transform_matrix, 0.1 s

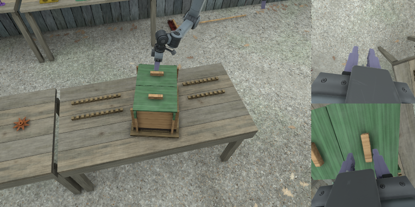R -157 -565 377, -10 -15 -98, -25 96 -12, 44. L 476 328 391, 26 0 -97, 0 -100 0, 24. Base. Camera 134 -1525 1390, -17 55 -82, 95 30 0
right matrix: -0.962 -0.253 -0.098 -0.157 -0.238 0.960 -0.145 -0.565 0.131 -0.117 -0.985 0.377; gripper: 0.044
left matrix: 0.965 0.000 0.261 0.476 0.000 -1.000 0.001 0.328 0.261 -0.001 -0.965 0.391; gripper: 0.024
base: 0.000 0.000 0.000

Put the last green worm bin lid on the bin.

done
